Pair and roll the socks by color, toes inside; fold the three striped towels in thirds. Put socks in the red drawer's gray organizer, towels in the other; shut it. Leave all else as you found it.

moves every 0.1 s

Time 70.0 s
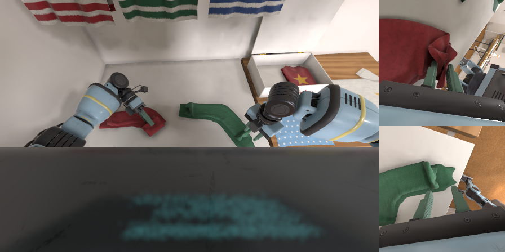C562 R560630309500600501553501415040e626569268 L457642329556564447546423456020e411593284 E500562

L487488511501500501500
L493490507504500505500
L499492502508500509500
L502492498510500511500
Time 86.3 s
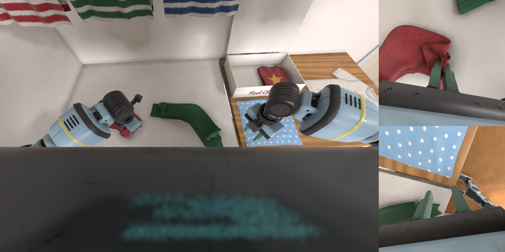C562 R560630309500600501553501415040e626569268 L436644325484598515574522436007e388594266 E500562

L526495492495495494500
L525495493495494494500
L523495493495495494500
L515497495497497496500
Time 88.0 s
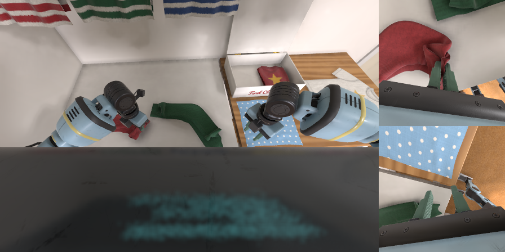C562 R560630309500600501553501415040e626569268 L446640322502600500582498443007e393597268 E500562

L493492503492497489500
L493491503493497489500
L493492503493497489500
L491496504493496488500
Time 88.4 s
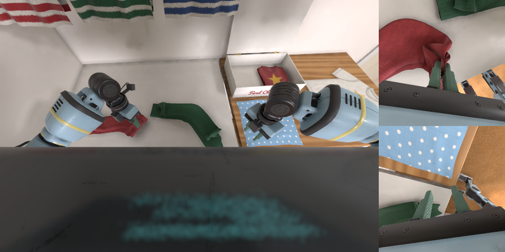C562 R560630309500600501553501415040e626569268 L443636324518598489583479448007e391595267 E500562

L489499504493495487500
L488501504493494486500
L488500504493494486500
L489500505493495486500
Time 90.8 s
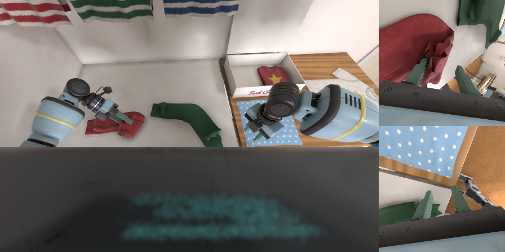C562 R560630309500600500553501415040e626569268 L433640328563575477570433474060e389596264 E500562

L504496498
hold
L500500500
hold
hold
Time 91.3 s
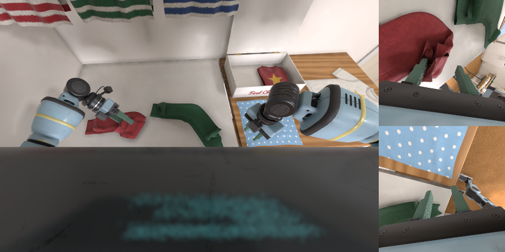C562 R560630309500600500553501415040e626569268 L433639328563575477570433474060e389596264 E500562

L494499502
L486498505
L481496507
L480496507
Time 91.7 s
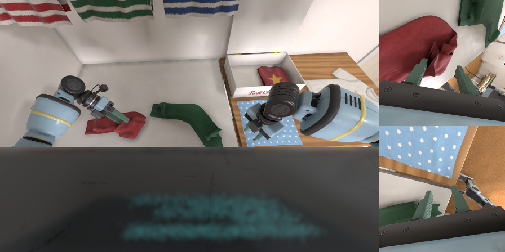C562 R560630309500600501553501415040e626569268 L427638330563574477570433474060e388594265 E500562

L485495505501500504500
L493493503503500509500e491492499
L498491501504500512500
L499490501504500512500
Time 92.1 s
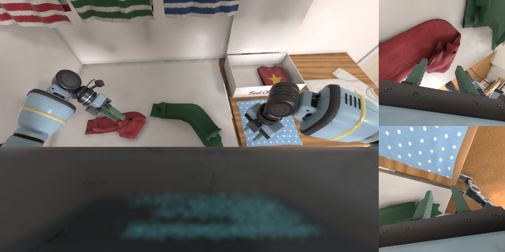C562 R560630309500600501553501415040e626569268 L424635331554582480577442472060e385591266 E500562

L499491500504500512500
L498491501505500512500
L502494499505499513500
L508498498504498514500
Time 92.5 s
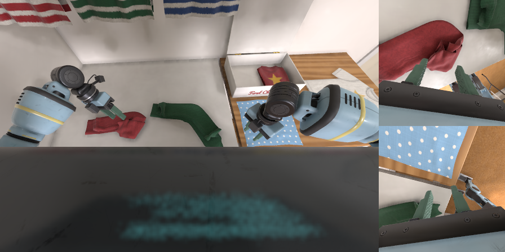C562 R560630309500600500553501415040e626569268 L425632331536593488587462469060e383590265 E500562

L511501497504498514500
L511502496504498513500
L511502496504498513500
L511502496504498514500
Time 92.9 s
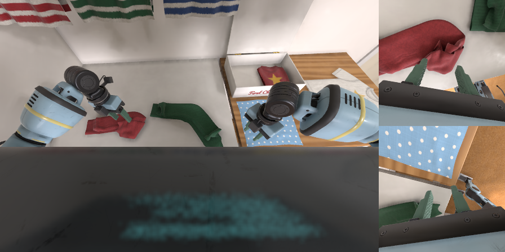C562 R560630309500600500553501415040e626569268 L430633329516599495594483470060e384590265 E500562

L512501496504498514500
L511501497504498513500
L507501498503498509500
L503500499501499504500
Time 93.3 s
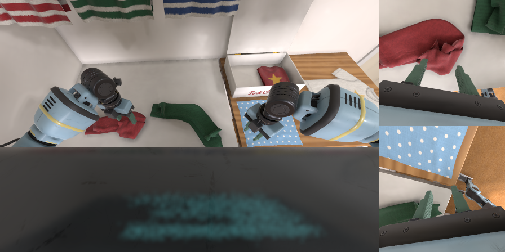C562 R560630309500600500553501415040e626569268 L433633328500600500596500473060e387592268 E500562

hold
L500500500
hold
hold
L499506499500498500495
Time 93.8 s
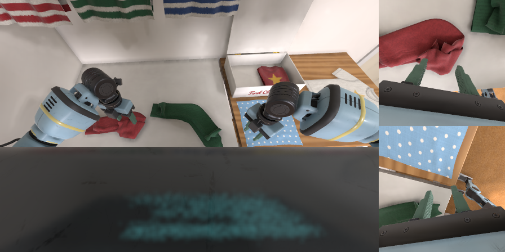C562 R560630309500600501553501415040e626569268 L433633328500600500596500473060e387592268 E500562

L497511499500496500500
L496513499500495500495
L496512499500494500495
L497512499500494500500
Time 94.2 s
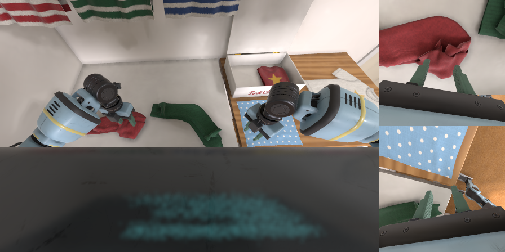C562 R560630309500600500553501415040e626569268 L432639327500600500598500481050e387593266 E500562

L497512499500495500495
L498512500
L499513500500499500497
L500513500
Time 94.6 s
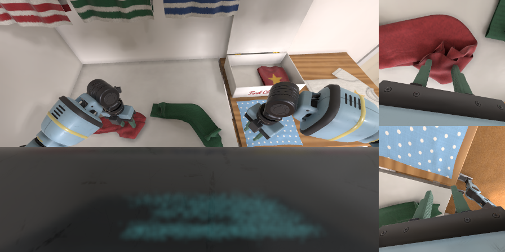C562 R560630309500600500553501415040e626569268 L431643327500600500599500484042e388595264 E500562

L500512500
L501508500
hold
hold
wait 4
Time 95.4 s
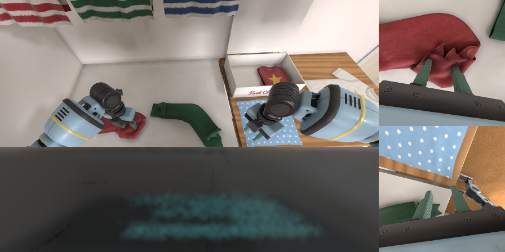C562 R560630309500600500553501415040e626569268 L431647327500600500599500485042e389596264 E500562

L500500500500500500496
hold
L500500500500500500496
hold
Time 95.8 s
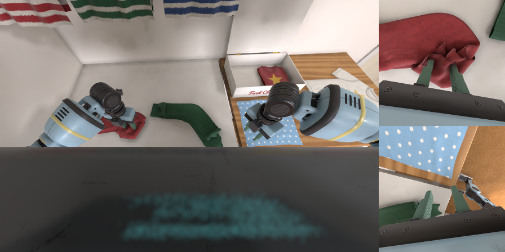C562 R560630309500600500553501415040e626569268 L431646327500600500599500485035e389596264 E500562

L500500500500500500496
hold
L500501500500500500496
hold
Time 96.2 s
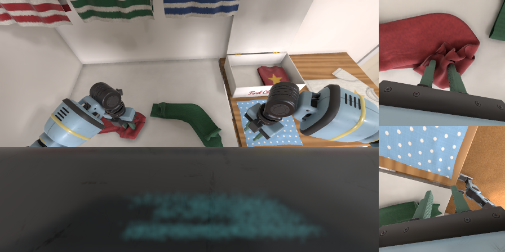C562 R560630309500600500553501415040e626569268 L431647327500600500599500485027e389596264 E500562

L500501500500500500496
L500500500
L500500500500500500496
hold
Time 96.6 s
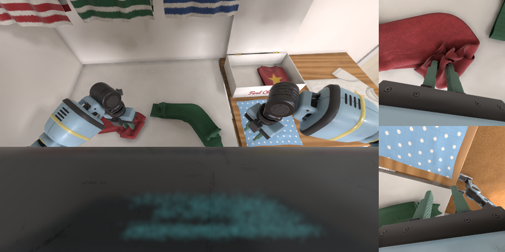C562 R560630309500600500553501415040e626569268 L431646327500600500599500485020e389596264 E500562

L500501500500500500496
hold
L500500500500500500496
L500500500
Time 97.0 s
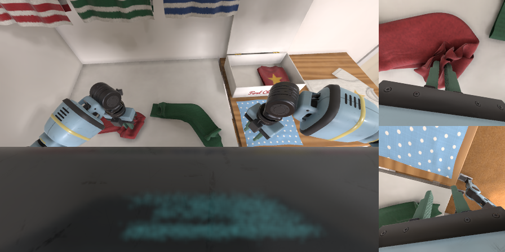C562 R560630309500600500553501415040e626569268 L431646327500600500599500485013e389596264 E500562

L500500500500500500497
hold
L499501500500500500497
hold
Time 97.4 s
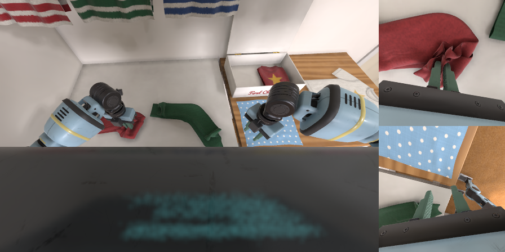C562 R560630309500600500553501415040e626569268 L431647327500600500599500484007e388596264 E500562

L500501500500500500497
hold
hold
hold
hold
L500500500500500500506
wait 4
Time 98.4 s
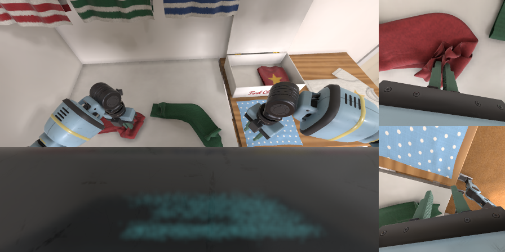C562 R560630309500600500553501415040e626569268 L431646327500600500599500485006e389596264 E500562

L503495500
L506489500
L509486501
L509486500
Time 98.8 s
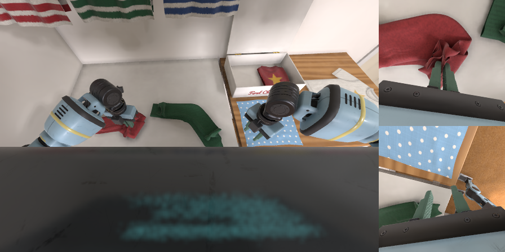C562 R560630309500600500553501415040e626569268 L433643327500600500599500485006e389595265 E500562

L508487500500499500500
L506489501500498500500
L506490501500498500500
L505490500500498500500
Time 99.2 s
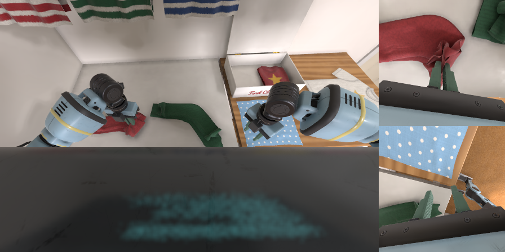C562 R560630309500600500553501415040e626569268 L437637327500600500599500487006e391595267 E500562

L503494500
hold
hold
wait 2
L500499501499501494500
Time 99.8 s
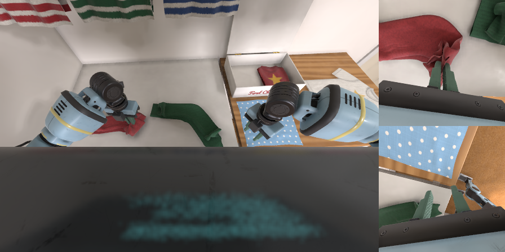C562 R560630309500600500553501415040e626569268 L437636327500600500599500488006e391595268 E500562

L500499502498501488500
L499499502498501485500
L499499501498502485500
L499498501498502485500
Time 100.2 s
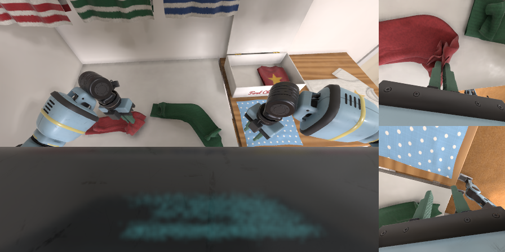C562 R560630309500600500553501415040e626569268 L437636328519598497597481486006e388595265 E500562

L500498501498501485500
L500498502498501486500
L499499501498502486500
L498500501498502484500
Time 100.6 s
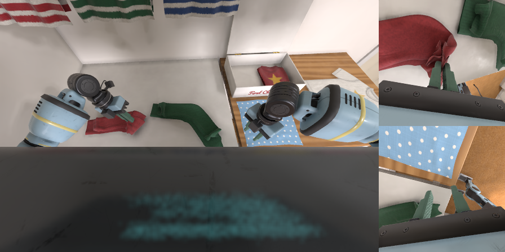C562 R560630309500600501553501415040e626569268 L437635329540592493590460484006e387596262 E500562

L497501502497502483500
L497502503497502482500
L498502502497502482500
L498502502497502483500
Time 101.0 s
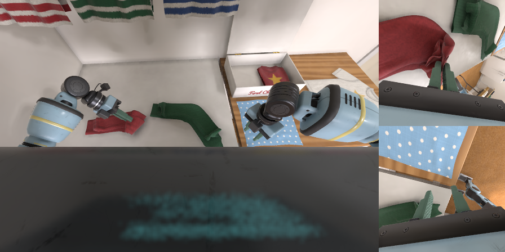C562 R560630309500600500553501415040e626569268 L436635330562578487576437484006e388597261 E500562

L497501502497502484500
L498500501498501490500
hold
L500500500
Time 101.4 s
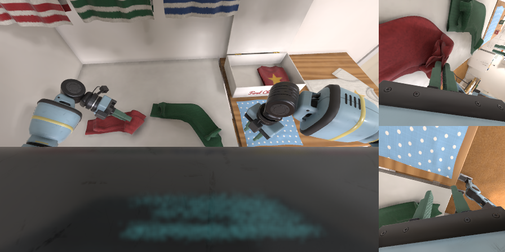C562 R560630309500600500553501415040e626569268 L435635330573567484565426485006e390597262 E500562

hold
hold
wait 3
L497504501500501500500
L494507502500502500500
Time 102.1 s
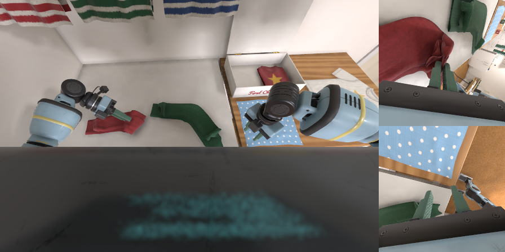C562 R560630309500600501553501415040e626569268 L434637331572567483565426484006e390597263 E500562

L493509503500503500500
L493508504
L493508503500501502500
L492507503500501503500
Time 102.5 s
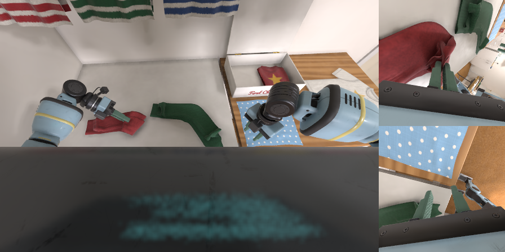C562 R560630309500600500553501415040e626569268 L431640332571568481566427483006e391596265 E500562

L492506503501501503500
L492506503501500503500
L495505502
L498502501500500501500
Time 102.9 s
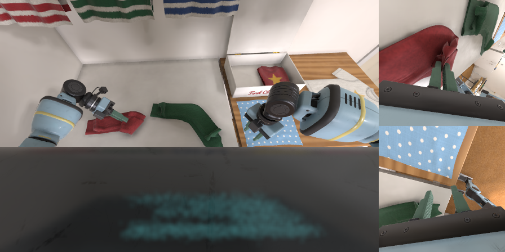C562 R560630309500600500553501415040e626569268 L428642333569571482568429482006e391595267 E500562

L500500500
hold
hold
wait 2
L500501500502500506500
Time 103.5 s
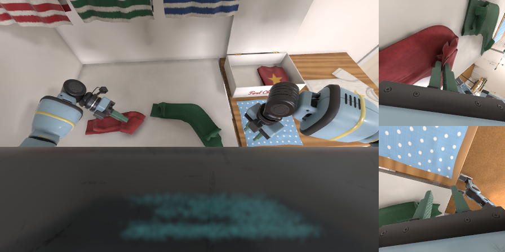C562 R560630309500600500553501415040e626569268 L428642333568571482568429482006e391595267 E500562

L499501500503500512500
L499501500504500514500
L499501500504500514500
L499501501504500514500
